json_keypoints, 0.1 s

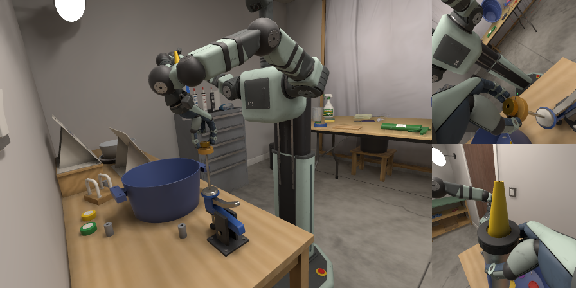R 402 -151 482, -39 66 -64, 87 50 -1, 46, tips 12 9 104, 17 67 105, 3 68 105, -11 65 102. L 503 153 291, 0 -1 -100, 99 17 0, 40, tips 12 -13 104, 20 -65 106, 5 -65 105, -8 -34 55. Base. Camera 808 672 433, -54 -81 -24, -82 57 -10
{"right": {"points": [449.1, -231.0, 558.7, 373.5, -167.8, 482.7, 430.7, -134.8, 481.9], "thumb": [12.0, 9.1, 104.4], "index": [17.1, 67.4, 105.3], "middle": [3.0, 68.0, 105.3], "ring": [-11.1, 64.6, 102.0]}, "left": {"points": [503.2, 154.3, 411.4, 532.6, 158.4, 291.3, 473.7, 148.3, 291.4], "thumb": [12.1, -12.9, 104.3], "index": [19.8, -65.2, 105.7], "middle": [5.3, -65.2, 105.0], "ring": [-8.3, -34.0, 55.5]}, "base": [0.0, 0.0, 0.000]}

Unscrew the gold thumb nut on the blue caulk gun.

{"right": {"points": [448.8, -230.9, 559.5, 379.6, -164.1, 483.3, 424.1, -138.4, 482.7], "thumb": [14.0, 32.1, 100.4], "index": [17.0, 55.3, 103.3], "middle": [3.3, 59.6, 103.3], "ring": [-10.8, 61.9, 101.3]}, "left": {"points": [503.2, 153.4, 410.9, 531.2, 143.8, 290.9, 474.1, 161.6, 291.0], "thumb": [12.1, -13.1, 104.3], "index": [20.1, -66.0, 105.5], "middle": [4.8, -65.7, 105.5], "ring": [-8.3, -34.0, 54.8]}}
